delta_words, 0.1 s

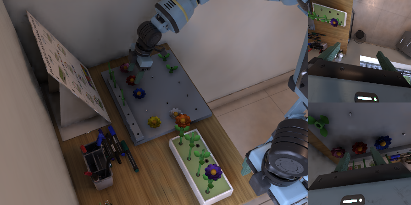R -89 1100 922, -31 94 -14, 40 0 -91, 61. L 220 711 269, 0 100 0, 42 0 -91, 110. Base. Camera 1178, -1 81 58, 100 1 0

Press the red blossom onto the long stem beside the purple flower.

R left 2 down 10 near 2 tipaway 0 open 3 L right 0 B500500500
